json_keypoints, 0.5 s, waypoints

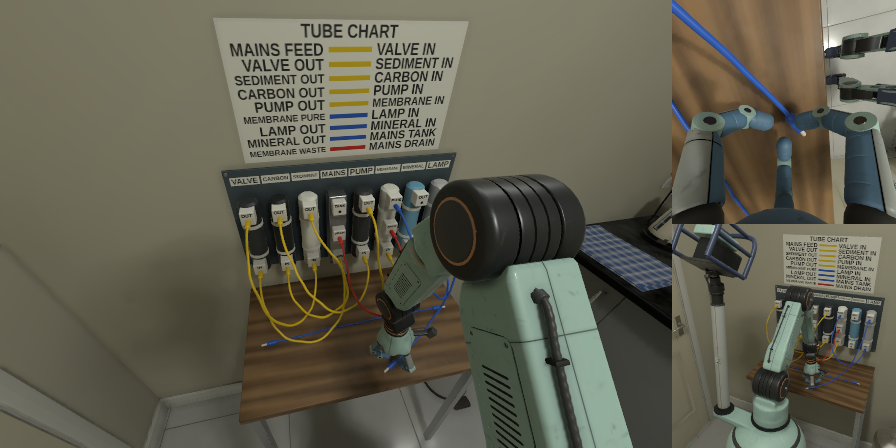R 385 -16 830, -1 -11 -99, -78 62 -6, 26, tips 0 -21 133, 19 11 132, -18 11 132. Base. Head -8 36. Camera 59 197 1547, 80 -11 -59, -14 -99 0
{"arm": {"points": [386.7, -2.3, 949.1, 403.4, -30.5, 831.4, 367.2, -1.7, 828.4], "thumb": [0.0, -21.3, 132.6], "index": [18.6, 10.8, 132.3], "middle": [-18.0, 10.6, 132.4]}, "base": [0.0, 0.0, 0.000], "head": [-0.142, 0.628]}

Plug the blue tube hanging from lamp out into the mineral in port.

{"arm": {"points": [385.6, -5.2, 928.8, 403.3, -32.8, 811.0, 366.6, -3.6, 808.0], "thumb": [0.0, -21.9, 132.4], "index": [18.5, 10.8, 132.4], "middle": [-17.8, 10.6, 132.4]}, "head": [-0.140, 0.629]}
